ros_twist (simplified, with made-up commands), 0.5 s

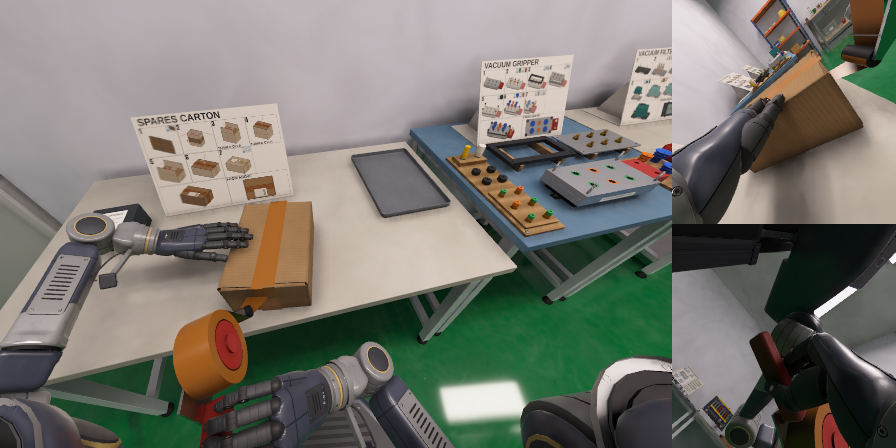R 114 134 936, -19 98 -6, -33 -1 94, 13, tips 28 33 123, 21 65 126, 5 57 124, -12 58 120, -28 57 109. L 466 272 817, 11 -38 -92, -17 90 -39, 29, tips 56 -104 74, 27 -143 97, 4 -153 102, -18 -145 98, -40 -123 85. Base. Head -3 47. Camera 109 -4 1320, 68 -4 -73, -5 -100 0

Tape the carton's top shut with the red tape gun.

right_twist: {linear: {x: 0.102, y: -0.002, z: 0.192}, angular: {x: 0.01, y: 0.70, z: 0.00}}
right_gripper: {position: 0.000}
right_thumb: {thumb_x: -0.002, thumb_y: 0.000, thumb_z: -0.003}
right_index: {index_x: -0.001, index_y: -0.002, index_z: -0.003}
right_middle: {middle_x: 0.000, middle_y: 0.000, middle_z: 0.000}
right_ring: {ring_x: 0.000, ring_y: 0.000, ring_z: 0.000}
right_little: {little_x: 0.000, little_y: 0.000, little_z: 0.000}
left_twist: {linear: {x: 0.000, y: 0.000, z: 0.000}, angular: {x: 0.00, y: 0.00, z: 0.00}}
left_gripper: {position: 0.015}
left_thumb: {thumb_x: 0.000, thumb_y: 0.000, thumb_z: 0.000}
left_index: {index_x: 0.000, index_y: 0.000, index_z: 0.000}
left_middle: {middle_x: 0.000, middle_y: 0.000, middle_z: 0.000}
left_ring: {ring_x: 0.002, ring_y: 0.000, ring_z: -0.001}
left_little: {little_x: 0.000, little_y: 0.000, little_z: 0.000}
cmd_vel: {linear: {x: 0.000, y: 0.000}, angular: {z: 0.000}}
head: {pan: 0.00, tilt: 0.00}
